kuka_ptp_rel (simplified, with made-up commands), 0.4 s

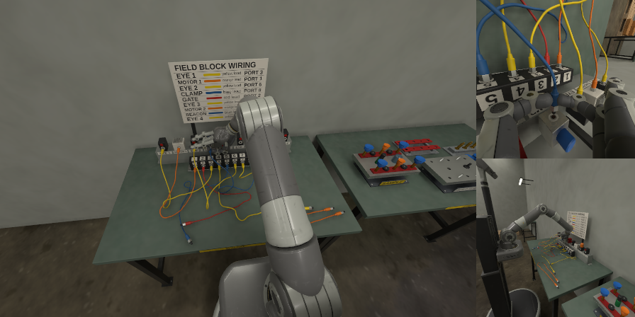R joints -9 50 -12 79 40 73 -141, 729 200 127, 7 65 -75, 2 76 65, 6, tips 0 -17 156, 30 103 174, 0 12 159, -30 97 176. Torso joints 796. Base. Head -8 47. Camera 19 146 815, 67 -9 -73, -14 -99 0

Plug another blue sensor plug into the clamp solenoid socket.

PTP_REL {A1 0.33, A2 1.84, A3 -0.04, A4 -3.68, A5 -1.30, A6 1.76, A7 1.42}
GRIP(0.0)
